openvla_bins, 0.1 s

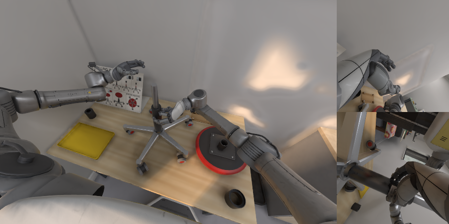R -58 15 660, -92 -2 40, -29 72 -63, 42, tips 14 22 134, 26 81 135, 7 80 136, -11 47 60. L -147 -219 619, 94 13 -32, -31 71 -63, 54, tips 13 -15 134, 26 -86 135, 6 -86 135, -11 -44 72. Base. Head 16 49. Camera 1424, 0 -66 -75

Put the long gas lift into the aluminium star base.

128 131 131 128 128 128 66 128 128 128 128 128 128 128 128 128 128 128 128 128 128 128 128 128 128 133 128 128 128 128 128 128 128 128 128 128 128 128 128 128 128 128 128
